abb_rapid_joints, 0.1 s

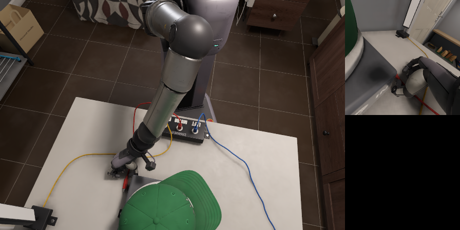R joints 125 -8 -22 116 59 19 41, 465 -349 5, 43 -4 -90, -10 -99 -1, 15, tips 14 20 90, 14 59 91, 6 37 63, -8 34 55. Torso joints 728. Base. Camera 652 -241 755, -45 10 -89, 19 98 2
MoveAbsJ [125.3,-8.2,-21.6,116.4,59.4,18.9,41.5], vmax, fine, tool0;
g_MoveTo 15.2;
Set_thumb [14.4,20.0,90.2];
Set_index [14.1,58.8,91.0];
Set_middle [5.6,36.7,62.8];
Set_ring [-8.3,33.7,55.5];
Set_torso [727.7];
Set_base [0.0,0.0,0.0];

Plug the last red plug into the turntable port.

MoveAbsJ [123.7,-8.5,-21.7,114.8,60.1,18.5,41.7], vmax, fine, tool0;
g_MoveTo 15.3;
Set_thumb [14.3,19.3,90.0];
Set_index [14.0,58.7,91.0];
Set_middle [5.6,36.7,62.9];
Set_ring [-8.3,33.7,55.6];
Set_base [-0.1,0.1,0.0];
